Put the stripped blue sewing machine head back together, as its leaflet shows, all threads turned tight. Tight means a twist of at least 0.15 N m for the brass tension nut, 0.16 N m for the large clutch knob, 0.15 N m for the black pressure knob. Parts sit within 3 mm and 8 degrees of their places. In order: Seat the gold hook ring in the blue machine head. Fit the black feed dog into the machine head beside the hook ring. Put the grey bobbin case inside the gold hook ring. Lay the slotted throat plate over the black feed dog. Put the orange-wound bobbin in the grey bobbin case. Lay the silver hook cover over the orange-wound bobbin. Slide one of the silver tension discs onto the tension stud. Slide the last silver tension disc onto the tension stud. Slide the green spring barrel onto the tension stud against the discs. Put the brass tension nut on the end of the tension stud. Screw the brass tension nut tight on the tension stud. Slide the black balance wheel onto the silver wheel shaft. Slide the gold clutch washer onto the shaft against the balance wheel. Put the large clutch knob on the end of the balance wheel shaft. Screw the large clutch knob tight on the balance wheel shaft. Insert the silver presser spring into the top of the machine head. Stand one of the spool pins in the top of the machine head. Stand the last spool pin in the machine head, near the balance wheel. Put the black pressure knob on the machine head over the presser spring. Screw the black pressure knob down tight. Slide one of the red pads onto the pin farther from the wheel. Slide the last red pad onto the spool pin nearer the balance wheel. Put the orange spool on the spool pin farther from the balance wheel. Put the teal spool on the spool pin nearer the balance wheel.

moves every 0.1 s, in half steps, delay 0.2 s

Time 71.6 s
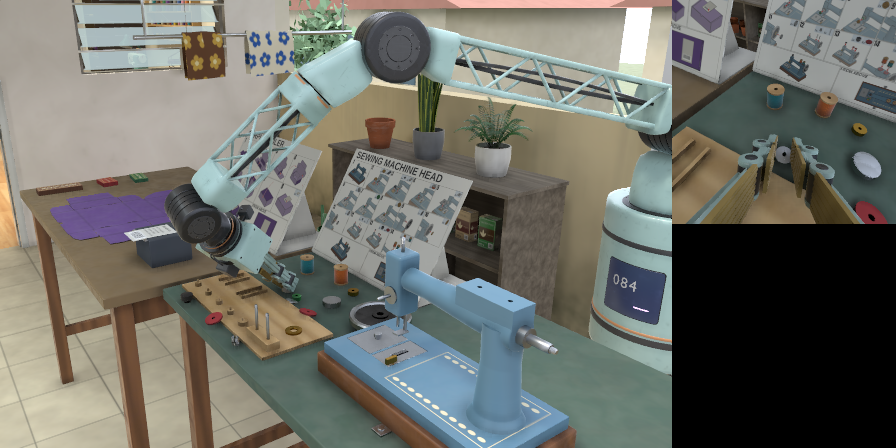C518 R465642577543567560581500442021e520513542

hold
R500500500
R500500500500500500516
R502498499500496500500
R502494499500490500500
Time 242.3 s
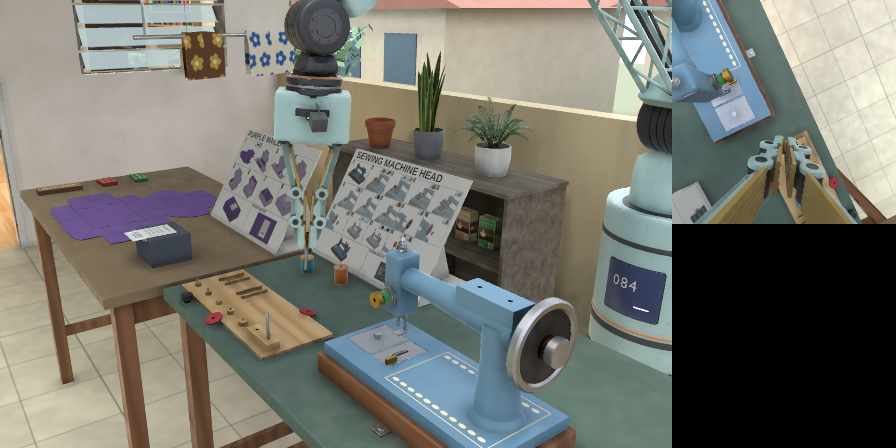C518 R483587502494600498400494498005e577428533

R587448427500502494500
R589450427500504494500
R591454426500504494500
R590458424500504494500
R590462424500504494500
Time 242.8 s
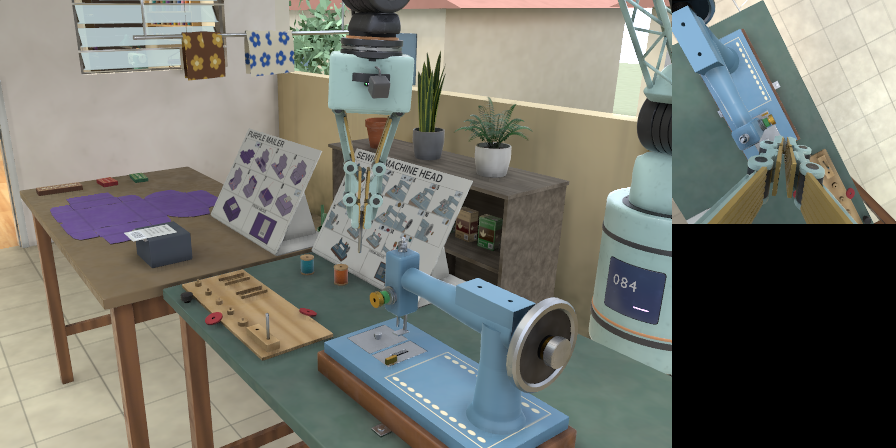C518 R508571481495600499400495502005e596417527

R592468424500504494500
R593476421498504494500
R592488424498506494500
R579508435499506492500
R563526449
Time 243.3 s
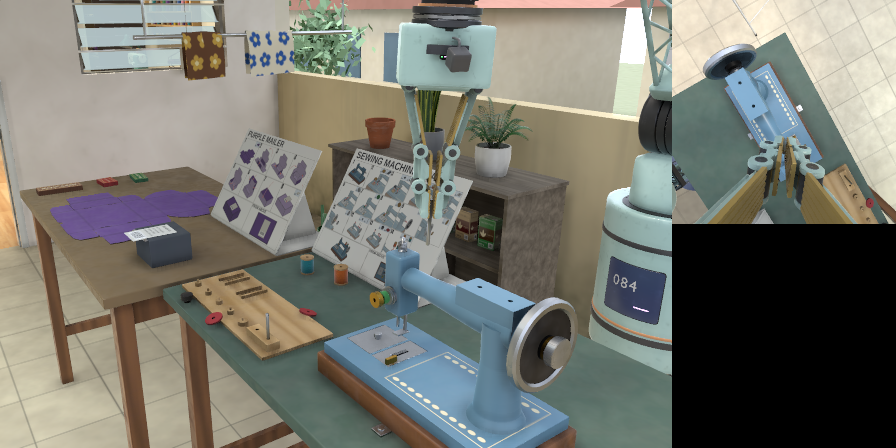C518 R529562463496600500400496506005e612411521

R536540469498502494500
R518544485
R503536497497502497500
R500526500
R500512500
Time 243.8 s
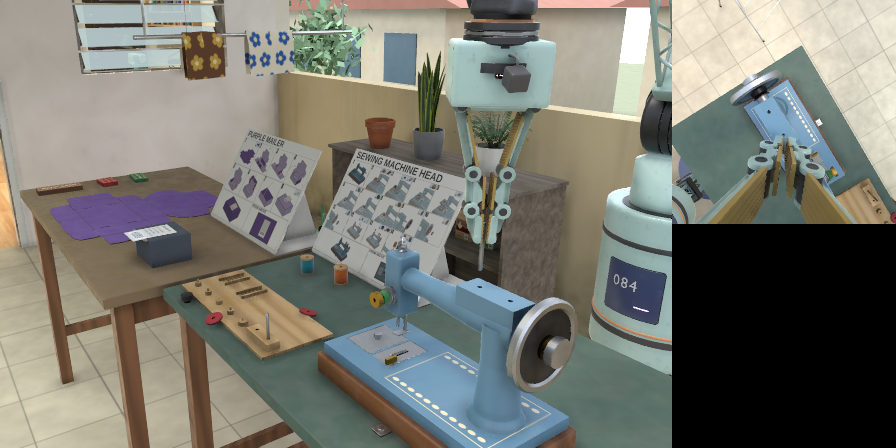C518 R545566450499600501400499509005e615412513

hold
hold
hold
hold
R500504500
R500508500501500502500
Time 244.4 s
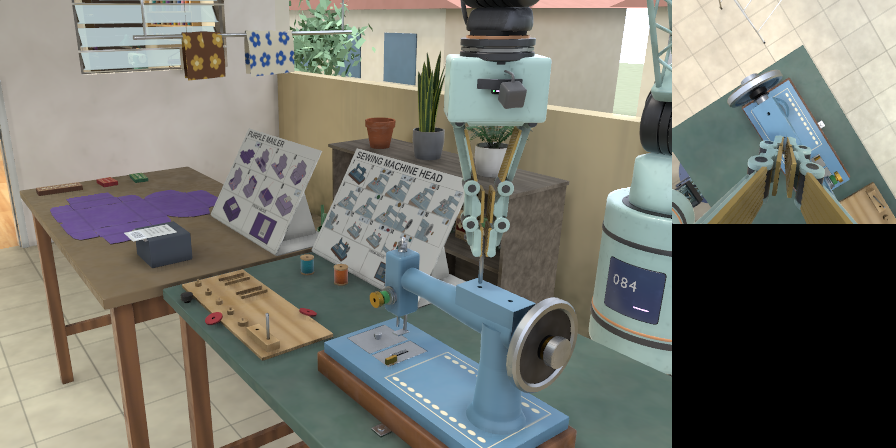C518 R545571450500600500400500510005e614413513

R499514498
R499518498
R500520500
R500516500
R500508500
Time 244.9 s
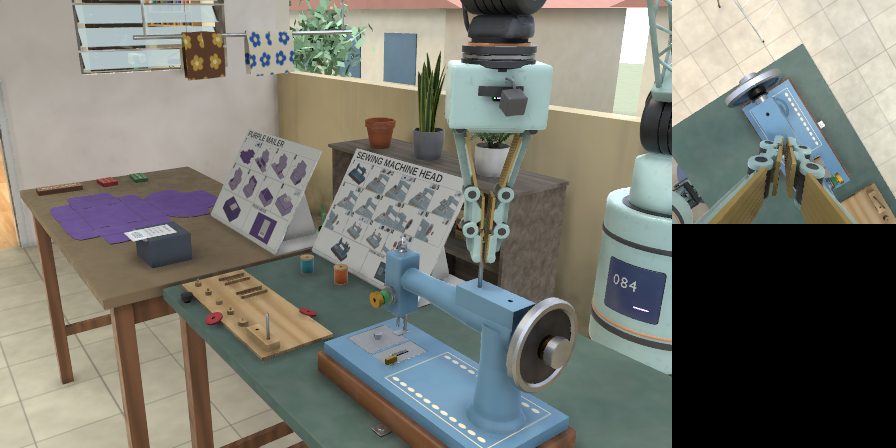C518 R545573450500600500400500510005e613414511

R500502500
hold
hold
R500500500500500500514
hold
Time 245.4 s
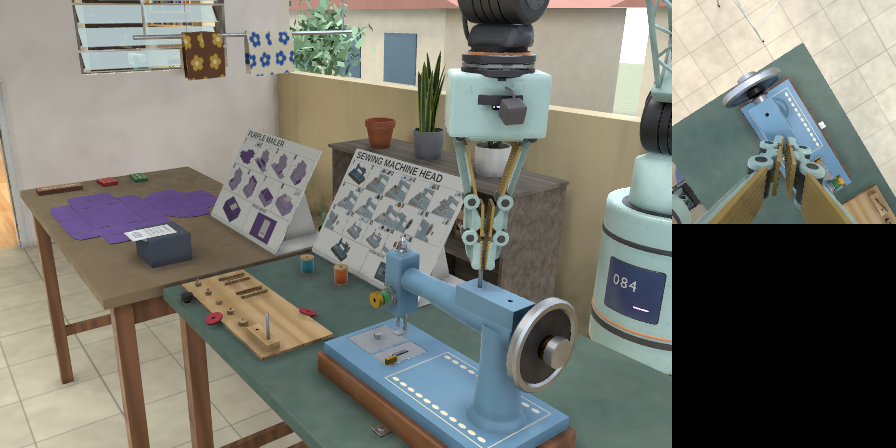C518 R545576450499600500400499510005e612415511

hold
hold
hold
hold
R500494500
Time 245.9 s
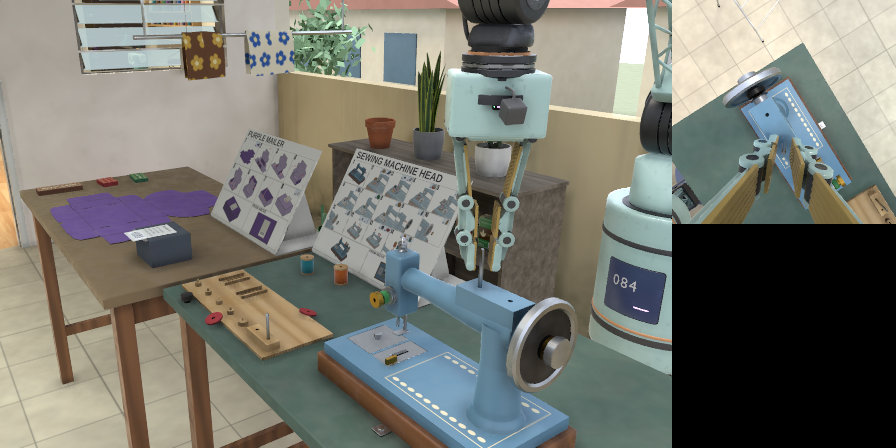C518 R545576450499600500400499510020e612415511

R500482500
R500466500
R500452500
R492440507502502499500
R477430519502506499500
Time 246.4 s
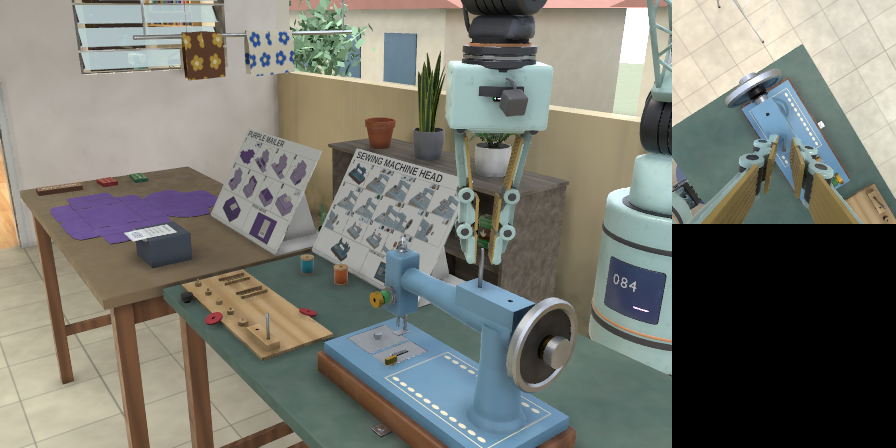C518 R545573450499600500400499510020e614413512

R453446535499508498500
R427478557499510498500
R410512569502512499500
R406530571502512499500
R410540569501510502500
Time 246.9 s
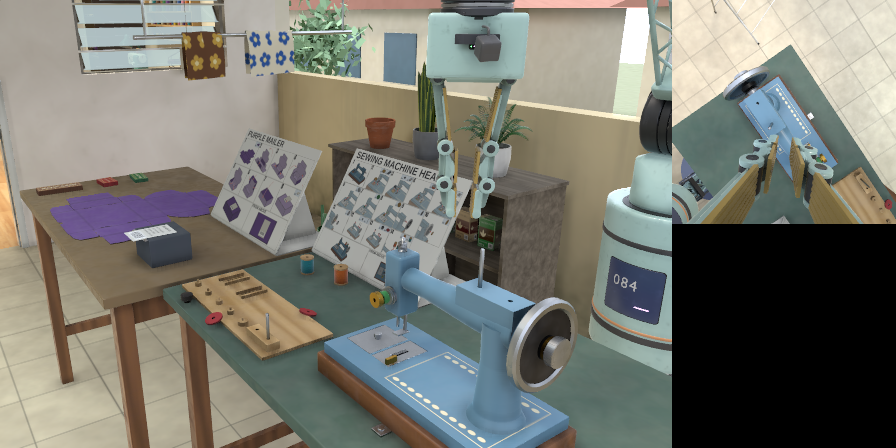C518 R536558457499600499401500515020e614410520

R410546569501508502500
R412552571501508504500
R414554568501508504500
R415558567503510503500
R415562566503508503500
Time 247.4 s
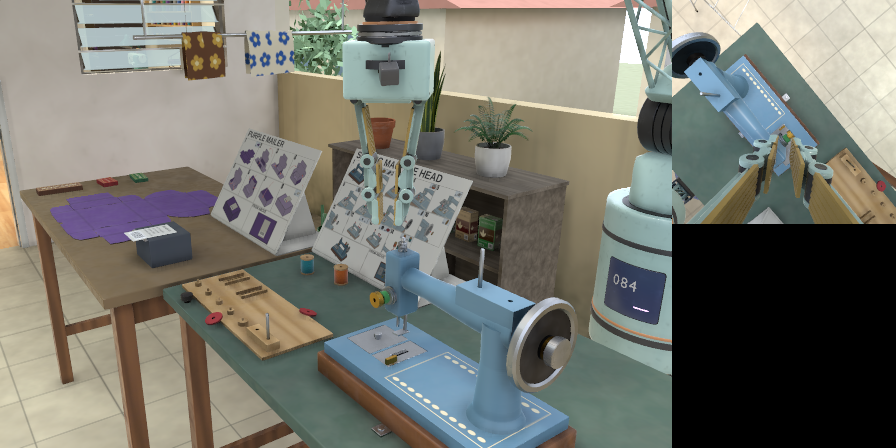C518 R512569475501600499403501524020e597418524

R416566563502508506500
R420566564502508506500
R422568563501508504500
R422574561501508504500
R423578558502508506500
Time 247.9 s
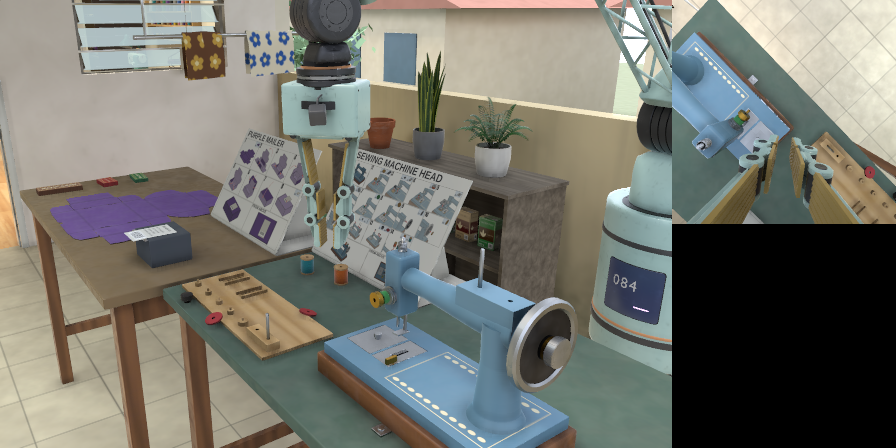C518 R491584492501600500405501531020e577430528

R427580557502508506500
R434582553500508506500
R440584546499508504500
R452580538501508504500
R467572526502506506500
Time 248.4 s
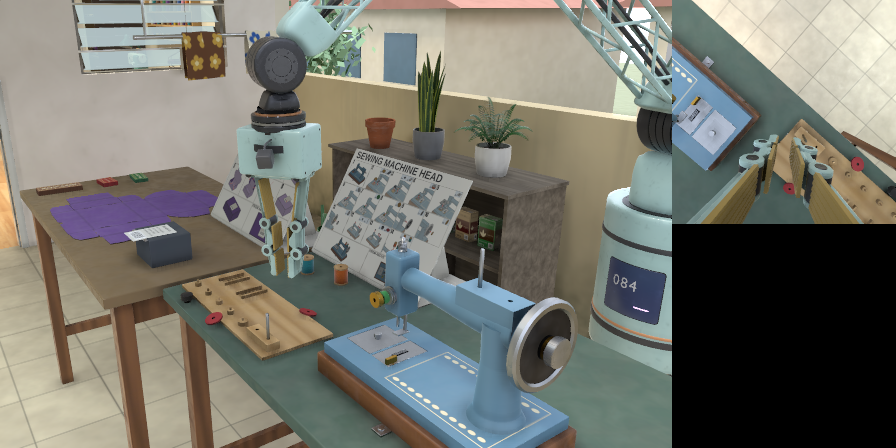C518 R471604507501600500408501538020e558446534

R480554515502504506500
R492536507
R498522501501502504500
R500508500
hold
